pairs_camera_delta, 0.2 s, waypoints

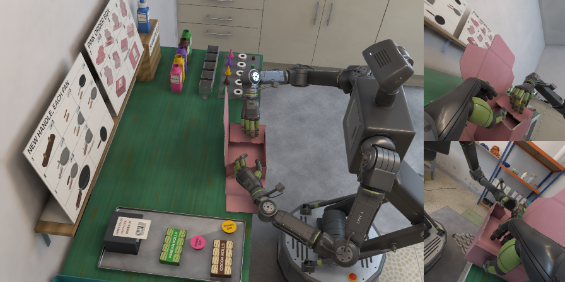R 182 -43 1844, 8 82 57, -7 57 -82, 52, tips 15 9 124, 21 70 126, 4 82 126, -13 71 123, -28 69 109. L 152 78 1701, 18 -56 81, 84 52 18, 34, tips 27 -28 123, 21 -77 125, 4 -77 125, -12 -79 121, -28 -80 109. Base. Camera 2160, 2 -69 -72

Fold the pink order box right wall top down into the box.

R: position x=+0 y=-1 z=+4 rotation rx=+0.7 ry=+1.0 rz=-4.4 grip=-10 thumb thumb_x=+1 thumb_y=+9 thumb_z=+0 index index_x=+0 index_y=+0 index_z=-1 middle middle_x=+0 middle_y=-7 middle_z=-1 ring ring_x=+0 ring_y=-1 ring_z=-1 little little_x=+0 little_y=+3 little_z=+0 | L: position x=+0 y=+6 z=+8 rotation rx=+0.0 ry=-0.4 rz=+0.4 grip=+11 thumb thumb_x=-11 thumb_y=+10 thumb_z=+1 index index_x=+0 index_y=+1 index_z=+0 middle middle_x=+0 middle_y=+0 middle_z=+0 ring ring_x=-1 ring_y=+1 ring_z=+0 little little_x=+0 little_y=+0 little_z=+0 | base forward=+0 left=+0 turn_left=+0.0
